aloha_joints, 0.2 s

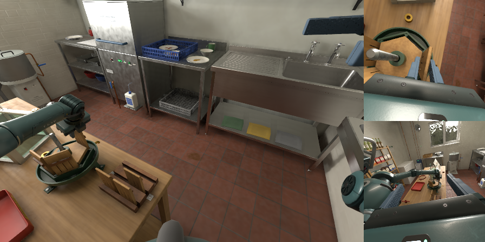R joints 46 35 24 129 -64 89 0, 309 -199 611, 27 96 -7, 96 -27 5, 110. L joints 73 36 -83 49 -128 71 79, 648 439 172, 27 42 -87, 85 -53 1, 24. Torso joints 469. Base. Head -3 39. Camera 114 -5 649, 78 -4 -63, -6 -100 0
[1.280, 0.637, -1.449, 0.858, -2.234, 1.231, 1.380, 0.22, 0.809, 0.611, 0.426, 2.247, -1.120, 1.554, -0.006, 1.00, 0.469, 0.000, 0.000, 0.000, -0.057, 0.679]

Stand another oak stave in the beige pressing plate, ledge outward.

[1.285, 0.639, -1.447, 0.862, -2.230, 1.238, 1.375, 0.22, 0.810, 0.611, 0.425, 2.246, -1.121, 1.553, -0.006, 1.00, 0.469, 0.000, 0.000, 0.000, -0.057, 0.679]
